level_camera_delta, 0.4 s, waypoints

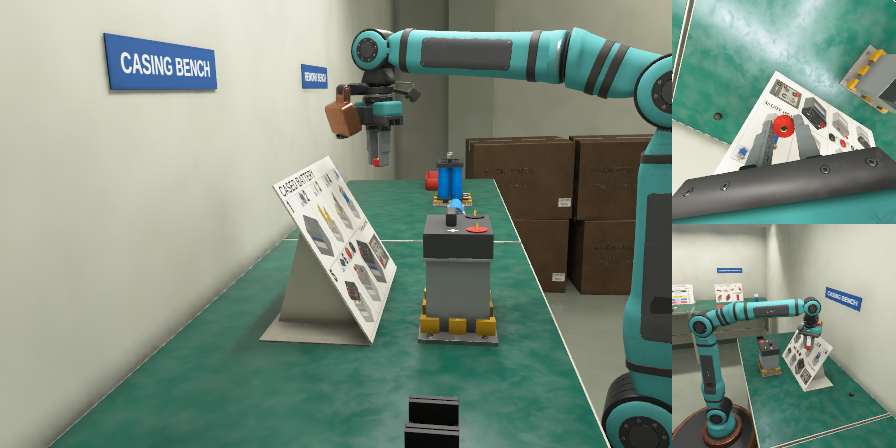R 85 143 1249, 0 100 1, 55 1 -84, 27. Camera 403, -1 22 98, 100 4 0

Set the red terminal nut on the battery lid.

R571485346499459500473
